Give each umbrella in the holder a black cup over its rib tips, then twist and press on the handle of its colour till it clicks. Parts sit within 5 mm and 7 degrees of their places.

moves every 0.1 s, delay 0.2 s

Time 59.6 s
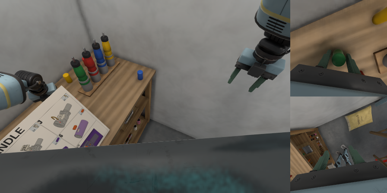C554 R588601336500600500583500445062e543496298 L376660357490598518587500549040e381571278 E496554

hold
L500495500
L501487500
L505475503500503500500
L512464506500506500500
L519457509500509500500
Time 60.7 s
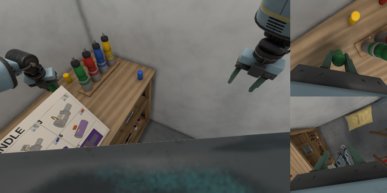C554 R588601336500600500583500445062e543496298 L387635363493598520595500532034e377560278 E496554

L530456515500514499500
L530457514500514500500
L529457514500514500500
L528458514500514500500
L523465512500511500500
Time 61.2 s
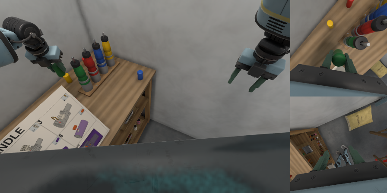C554 R588601335500600500583500445062e543496298 L403611370499598521600500506034e382550285 E496554

L516475508500508500500
L510486505500505500500
L504493502
hold
L499500500
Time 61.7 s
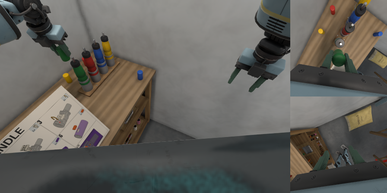C554 R587601335500600500583500445062e543496298 L414595376503598521599500487034e388543290 E496554

hold
hold
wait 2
L501502508
L503504515
L505507518
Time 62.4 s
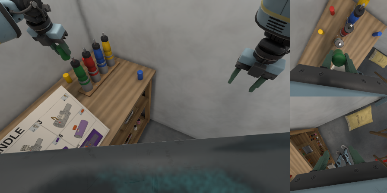C554 R588601335500600500583500445062e543496298 L414595376503598521599500487034e388543290 E496554

L503507517500500500500
L502508511
L501509505
L500510501
L500509500
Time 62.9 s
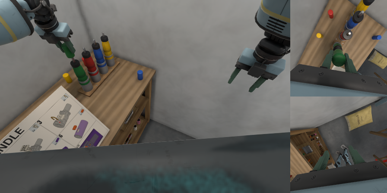C554 R588601335500600500583500445062e543496298 L415598383503598520599500487034e398545296 E496554

L500506500
hold
hold
hold
L499506500499495500500
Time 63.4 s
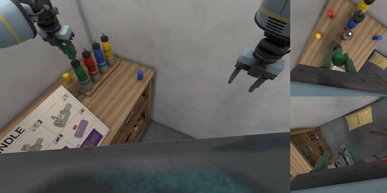C554 R587601336500600500583500445062e543496298 L415600384503598521599500487034e398546297 E496554

L499505500499490500500
L499505500499487500500
L499505500500488500500
L499505500500492500500
hold
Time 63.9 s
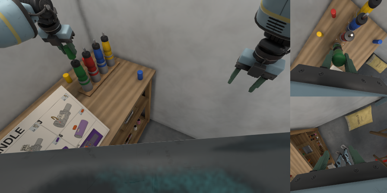C554 R587601336500600500583500445062e543496298 L415600384501598521600500499034e399546297 E496554

hold
L500505499499494501500
L499505499499489501500
L499505500499487500500
L499505500499488500500
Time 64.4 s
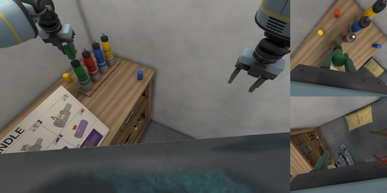C554 R588601336500600500583500445062e543496298 L415600384498598521600500509034e399546297 E496554

L499505500500492500500
hold
hold
L499505499499495500500
L499505499499489500500
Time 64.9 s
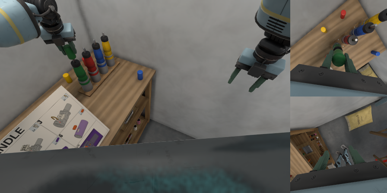C554 R587601336500600500583500445062e543496298 L415600384495598521597500525034e400545298 E496554

L499505500500487500500
L499505500500488500500
L499505500499492500500
hold
hold
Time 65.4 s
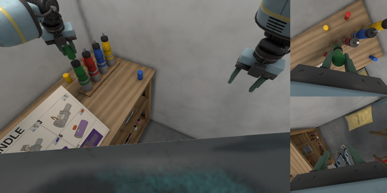C554 R587601336500600500583500445062e543496298 L415600384492598520591500540034e401545298 E496554

hold
L499505499500494500500
L499505499500487500500
L499505500500484500500
L499504500499485500500
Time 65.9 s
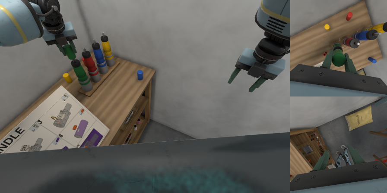C554 R588601336500600500583500445062e543496298 L415600384491598519589500546034e401545299 E496554

L500499500500491500500
L500499499
hold
hold
hold
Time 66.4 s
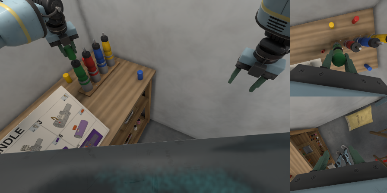C554 R588600335500600500583500445062e543495298 L415601384487598516578500562034e403545299 E496554

hold
L500504500
L500508500
L500511500
L500513500
L500515500
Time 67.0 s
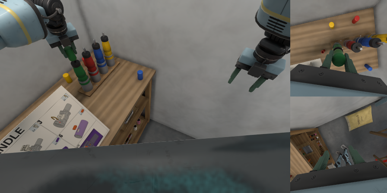C554 R588600335500600500583500445062e543496298 L414603384487598516578500562034e404546299 E496554

L500518500
L500519499
L499524499
L499524500
L498523500
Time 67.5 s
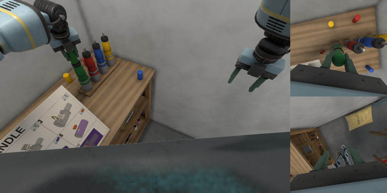C554 R587601336500600501583500445062e542496299 L414607385487598517578499562034e404549301 E496554

L498512500
L498500500
L498490501
L499481500
L501481499
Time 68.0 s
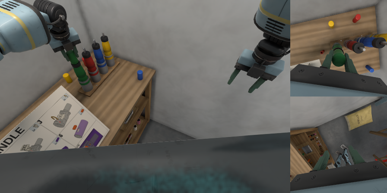C554 R587601335500600500583500445062e543496298 L415607384487598517578500562034e404548300 E496554

hold
L501500500
L500500501
hold
hold
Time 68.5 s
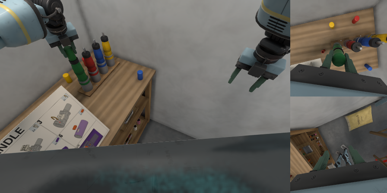C554 R588600335500600500583500445062e543495298 L414602383487598516578500562034e403546299 E496554

hold
L500501499
hold
hold
hold
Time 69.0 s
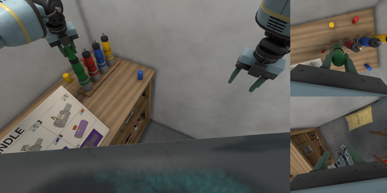C554 R588600335500600500583500445062e543495298 L414601383487598516578500562034e403545299 E496554

L500504499
L500508500
L500510500
L500509500
L500509500
